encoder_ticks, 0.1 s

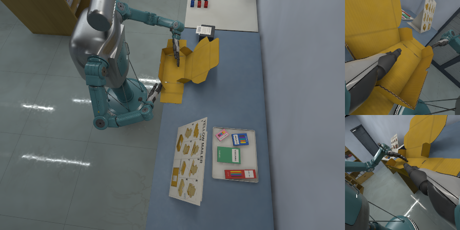R joints 15 52 -6 110 118 -78 9, 360 -199 840, -64 68 -35, 76 64 -16, 29, tips 56 104 74, 27 143 97, 4 152 103. L joints 51 35 -34 95 97 -83 28, 459 99 830, -70 -55 -46, -71 59 37, 30, tips 55 -104 75, 27 -144 97, 4 -153 103. Torso joints 179. Base. Camera 646 -768 1920, -7 35 -93, 99 13 -3
2221,2638,1976,3300,3391,1156,2148,29,56,104,74,27,143,97,4,152,103,2626,2452,1661,3129,3154,1108,2370,30,55,-104,75,27,-144,97,4,-153,103,179,0,0,2048

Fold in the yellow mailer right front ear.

2409,2569,1852,3186,3369,1072,2154,29,56,104,74,27,143,97,5,153,102,2636,2448,1646,3110,3149,1090,2397,29,55,-104,75,27,-143,97,-19,-152,99,178,0,0,2048
